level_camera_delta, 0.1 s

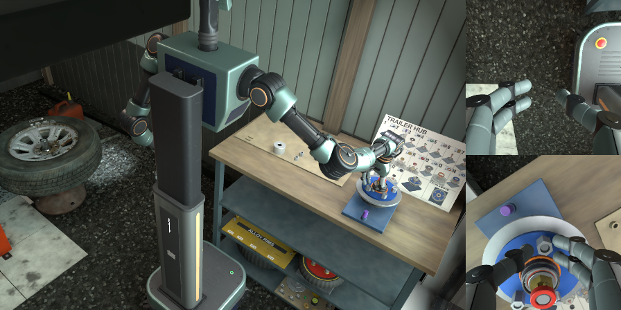R 628 1037 1163, -4 100 8, -43 -9 90, 23, tips 0 -20 145, 12 19 146, -12 19 147. L -283 1369 1472, -11 99 6, 73 12 -67, 30, tips 0 24 145, 12 -23 147, -12 -23 147. Base. Camera 2028, 4 62 79, 100 -6 0

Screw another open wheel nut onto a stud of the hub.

R500500500500495500501t500500500i500500500m500499500 L500500500500500500501t500500500i500500500m500500500 B500500500
